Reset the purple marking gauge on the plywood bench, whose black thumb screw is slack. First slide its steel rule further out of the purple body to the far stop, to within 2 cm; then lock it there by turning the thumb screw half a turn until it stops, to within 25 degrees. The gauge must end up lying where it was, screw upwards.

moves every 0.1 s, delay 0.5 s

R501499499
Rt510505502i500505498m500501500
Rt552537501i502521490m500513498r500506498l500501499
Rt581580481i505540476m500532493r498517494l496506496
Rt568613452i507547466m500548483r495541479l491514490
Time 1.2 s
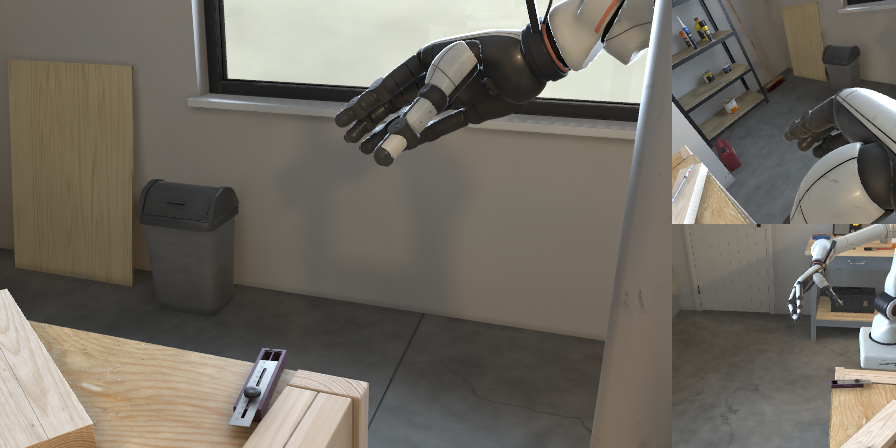C521 R512549445422560481479504598136t521485675i530648677m506649678r482650673l460647646e589501324

Rt510618434i506533474m501549472r494540477l485526478
Rt472583450m501525482r495532476l487523479
Rt474537478i501506493m500514487r498513488l492513487
Rt488509496i498500500m500503497l497505494
Rt498488510i490468525m499466522r500487511l499500499
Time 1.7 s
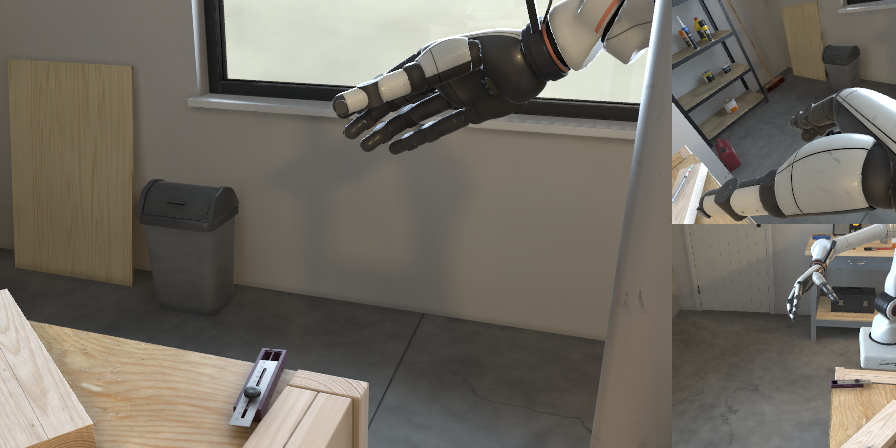C521 R511549445422560481479504598085t613586643i536690652m505694665r479683658l454654642e589501324

Rt490469517i487421537m499397526r503426530l503466520
Rt476450515i490392528m502362476r508371498l515410512
Rt459440498i497416508m504399433r510381440l522393468
Rt463454489i500457496m504459442r507439430l517431438
Rt475471490i500487497l510481451
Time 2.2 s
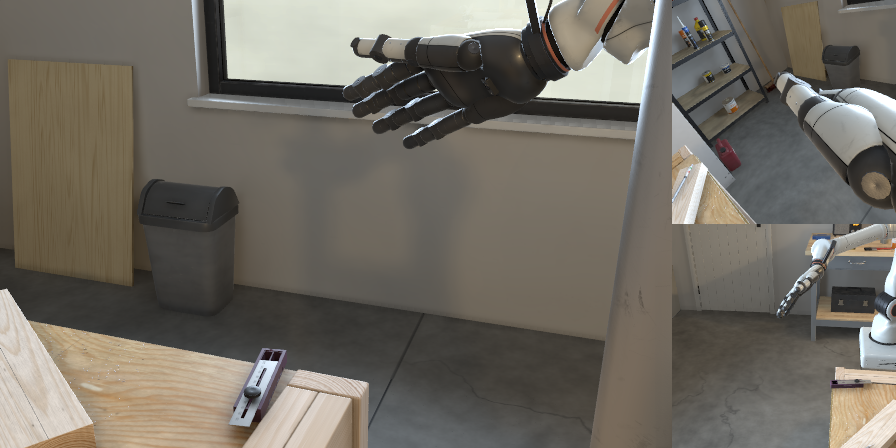C521 R512549445422560481479504598025t581637616i530678662m505689667r475692651l445668629e589501324

Rt491489495i500494498m500499491r500498490l503500481
Rt495494499i501494499m500500495r500501493l501500495
R498499499502498500500t497497499
R495499497505496499500i501494498m500500499r500501497
R492500495507494497500i500496499
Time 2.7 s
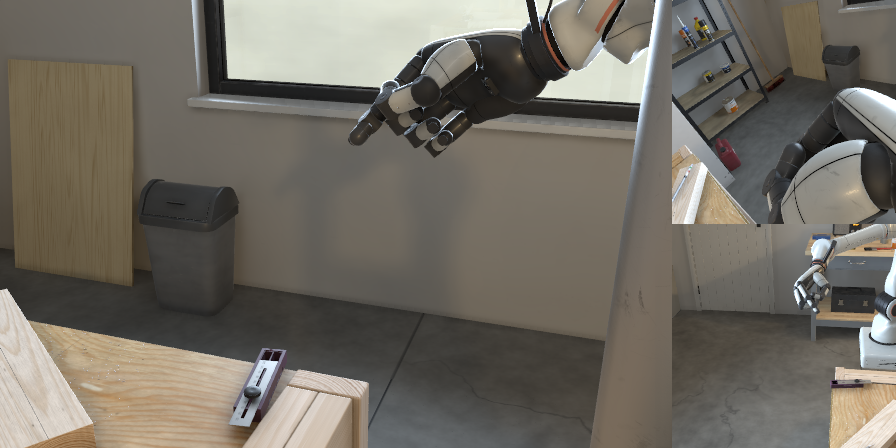C521 R512549445422560481479504598000t533567615i523576679m509562611r486556600l468555587e589501324

R489501493509493496500
R487502492511491496500
R486504492512489496500
R486506493513489496500
R486509492513489495500
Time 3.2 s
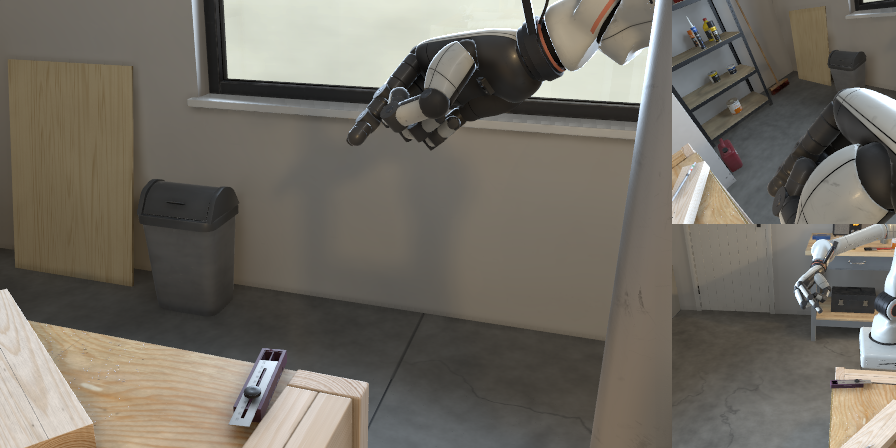C521 R509549444425564481472497596000t530563614i524568677m509562606r486557594l469555585e589501324

R487510492513489495500
R488511493513489496500
R490512494512489496500
R491513494512489496500
R491514494513489496500
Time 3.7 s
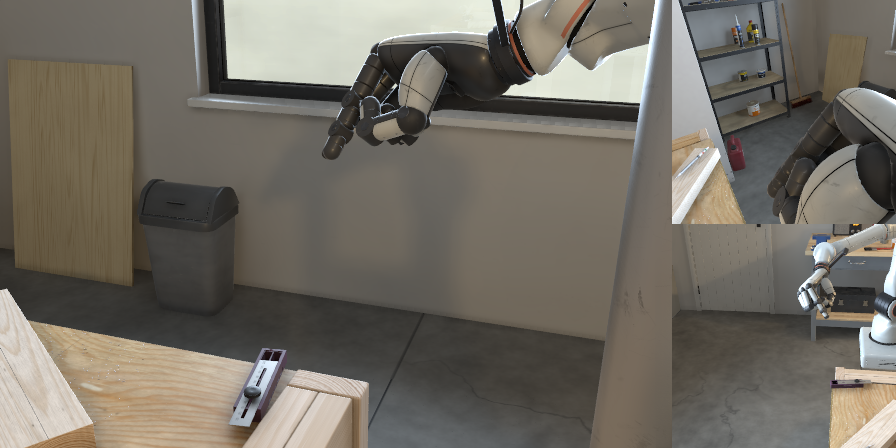C521 R501553440436575483452479585000t530563614i524568677m509562605r486557594l469555585e590501326

R492514494513489496500
R493514494513489495500
R494515495513489495500
R494516495512489496500
R494516495512489496500
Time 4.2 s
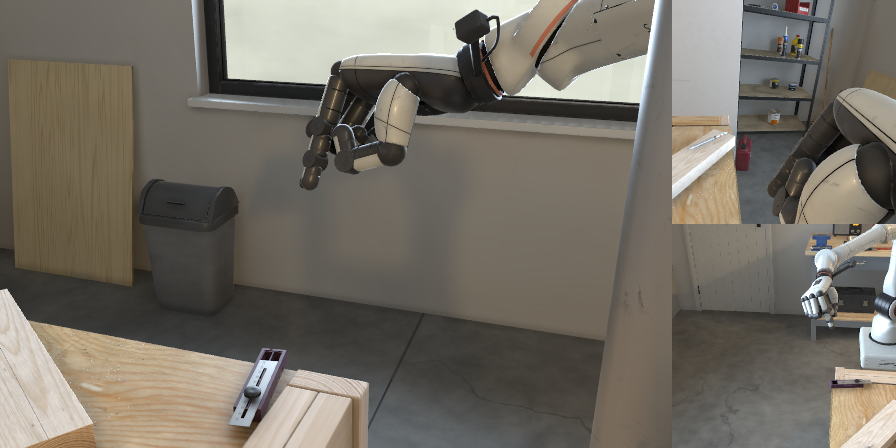C521 R495561437446584490433465566000t530563614i524568677m509562605r486557594l469555585e589500330

R494515495513489496500
R495516495513489495500
R496517495512489495500
R496517495512489495500
R496516495513489496500
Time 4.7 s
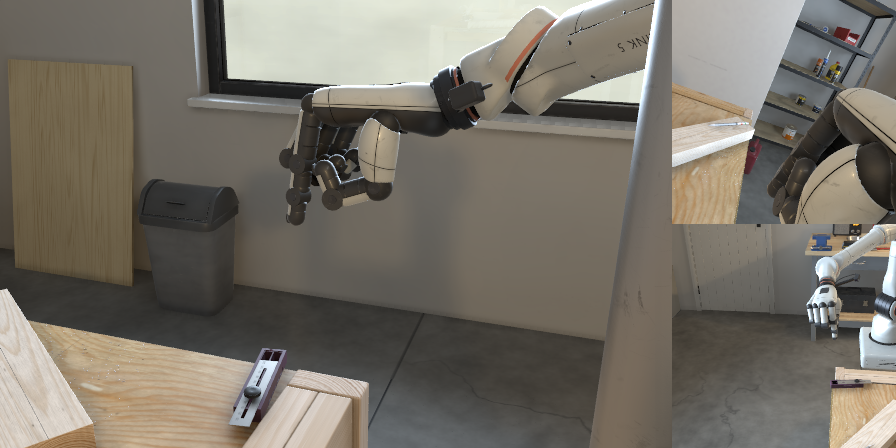C521 R492569435454589500420459543000t530563614i524568677m509562605r486557594l469555585e588500333

R496516496513489496500
R496517496512489495500
R496517496512489495500
R497517496512489496500
R498517496512489496500
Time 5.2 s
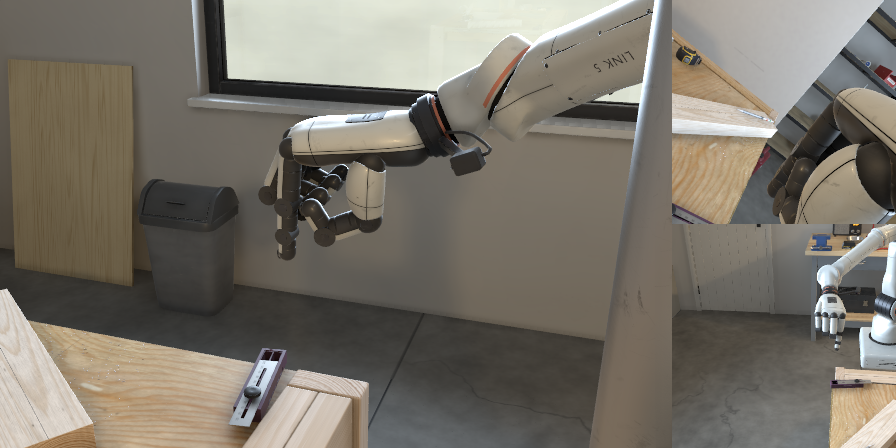C521 R489579434462591514409460514000t530563614i524568677m509562605r486557594l469555585e587500337

R498515496511490496500
R498512497510492496500
R498511498507494497500
R499512498504496498500
R500509498502498499500
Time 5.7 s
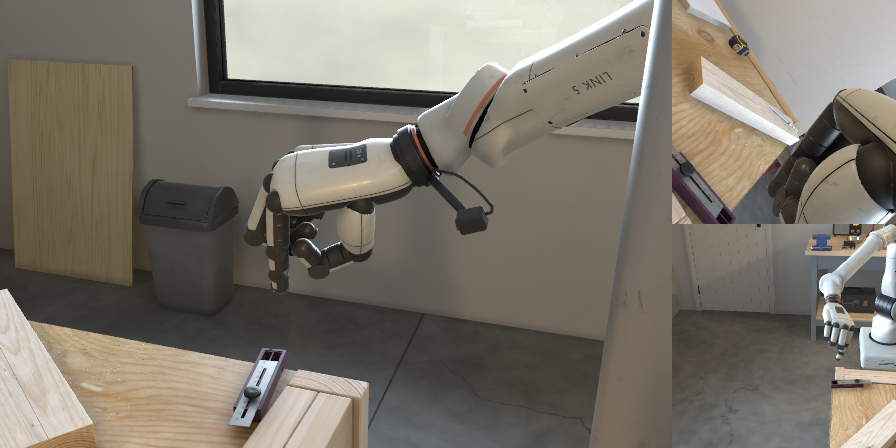C521 R487589433465590528406468486000t530563614i524568677m509562605r486557594l469555585e585500340

hold
hold
hold
hold
hold
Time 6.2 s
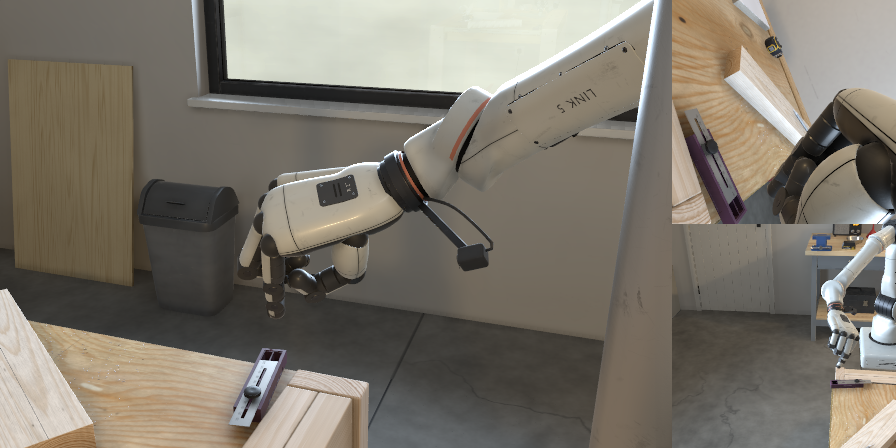C521 R486596432467587535407476472000t530563614i524568677m509562605r486557594l469555585e584500342

hold
R501498499
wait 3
R499506500
R497512500
R497518500
R498520499
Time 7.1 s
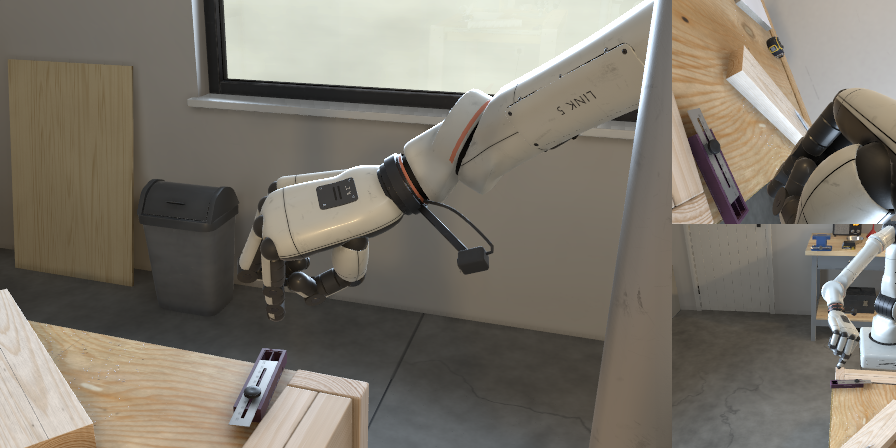C521 R486595432467587535407476473000t530563614i524568677m509562605r486557594l469555585e584500342

R500518499
R501514499
R501511500
R501508500
R501506500
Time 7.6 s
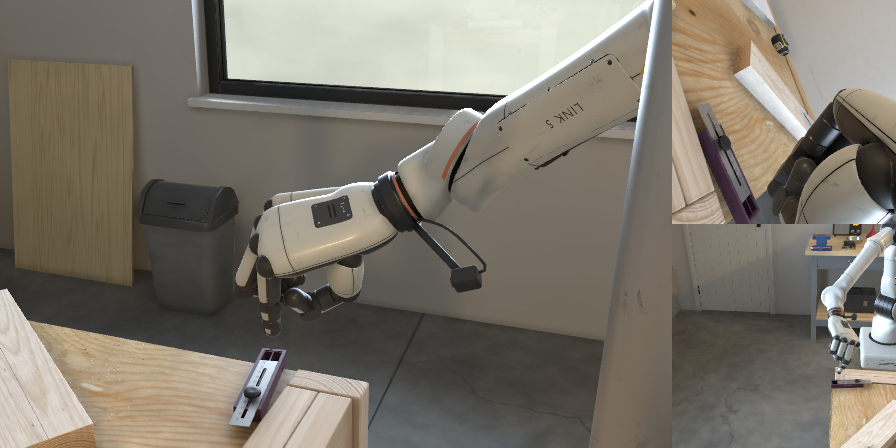C521 R485603432467588535407476472000t530563614i524568677m509562605r486557594l469555585e582501346

R501506499
hold
hold
hold
R500503497
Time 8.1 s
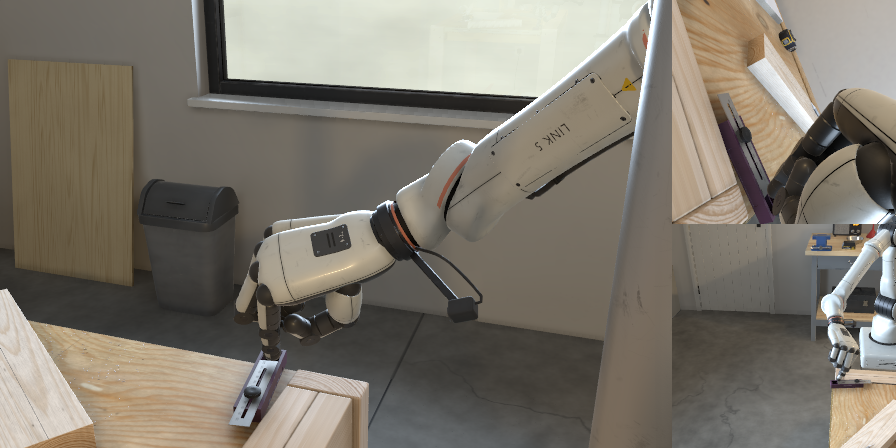C521 R485609432467587535407476472000t530563614i524568677m509562605r486557594l469555585e580501349

R500503494
R500503490
R499503488i500501500
R498503486
R499503485i500499500
R499504485
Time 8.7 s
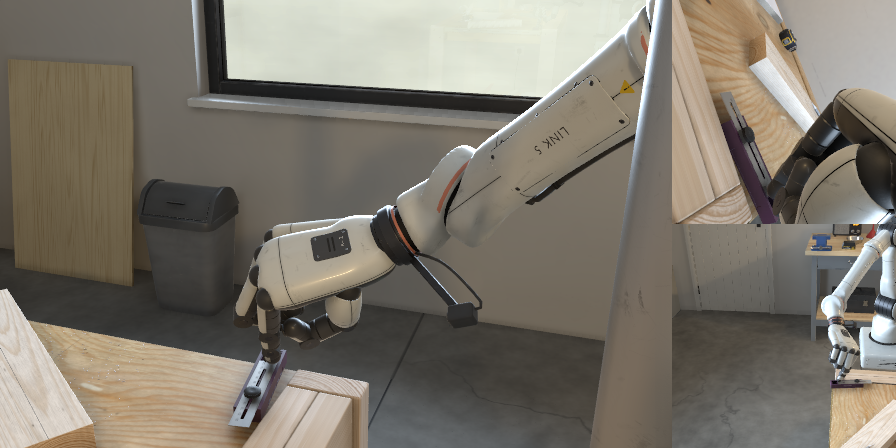C521 R485609431466587536407475473000t530563614i524567677m509562605r486557594l469555585e580501348

R499504486
R499503488
R499503490i500501500
R500503492
R501503494i500499500
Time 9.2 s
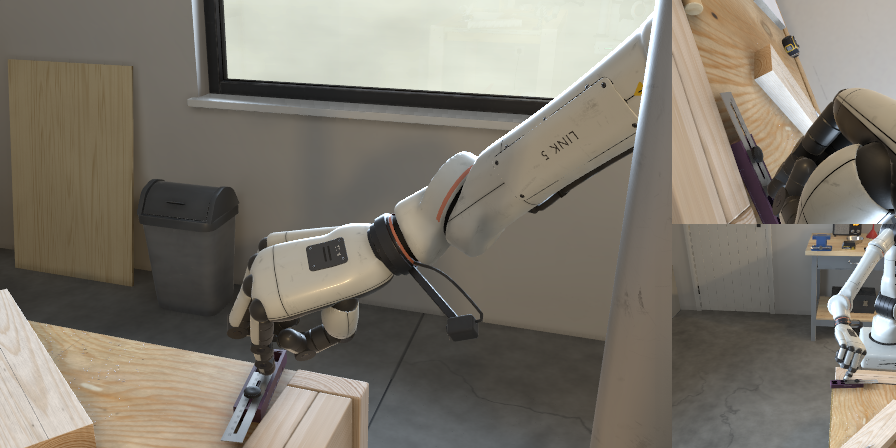C521 R483609424466587536407475473000t530563614i524567677m509562605r486557594l469555585e582501344

Ri500499500
R500503498
R500501498i500501500
R501497499
R501492500
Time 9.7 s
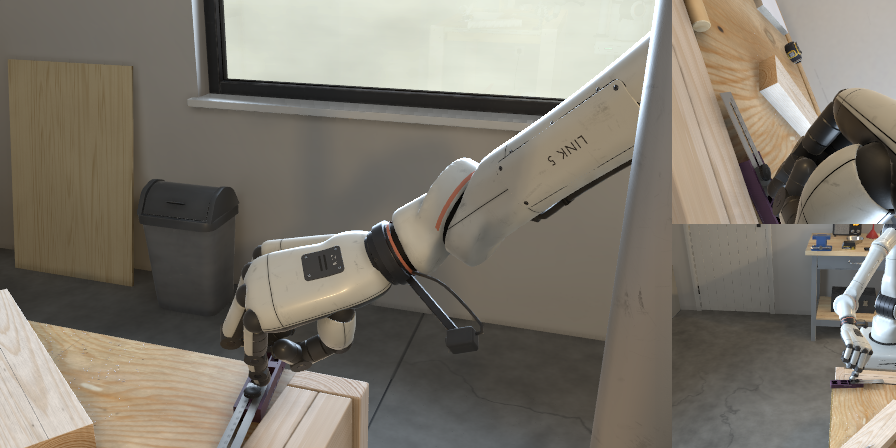C521 R483609419466587536407475473000t530563614i524568677m509562605r486557594l469555585e584500341

R500486500499499499500
R500483501495498496500i499502501
R499481502492497493500
R498480504490497491500
R497479504490496490500
